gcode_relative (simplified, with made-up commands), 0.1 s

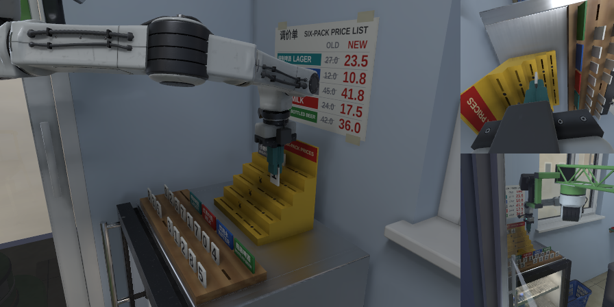R 914 -55 193, 2 1 -100, -100 -6 -2, 4. Base. Camera 490 -752 492, 37 88 -30, 92 -40 -1

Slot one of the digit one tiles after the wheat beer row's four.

G91 G1 X17.4 Y11.9 Z6.5 A0.0 B0.0 C0.0 S0.0
